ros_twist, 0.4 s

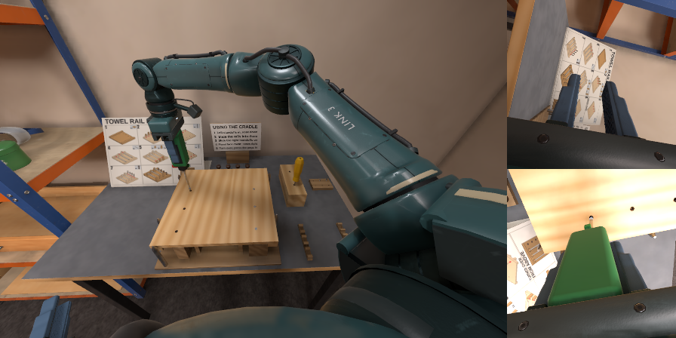R 585 -83 264, 0 0 -100, -88 48 0, 42. L 394 236 112, 100 -2 -2, 2 1 100, 26. Base. Head -32 38. Camera 101 -46 542, 67 -42 -62, -53 -85 0

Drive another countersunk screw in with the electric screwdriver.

right_twist: {linear: {x: -0.001, y: 0.001, z: -0.008}, angular: {x: 0.00, y: 0.00, z: 0.00}}
right_gripper: {position: 0.032}
left_twist: {linear: {x: 0.000, y: 0.000, z: 0.000}, angular: {x: 0.00, y: 0.00, z: 0.00}}
left_gripper: {position: 0.026}
cmd_vel: {linear: {x: 0.000, y: 0.000}, angular: {z: 0.000}}
head: {pan: 0.00, tilt: 0.00}
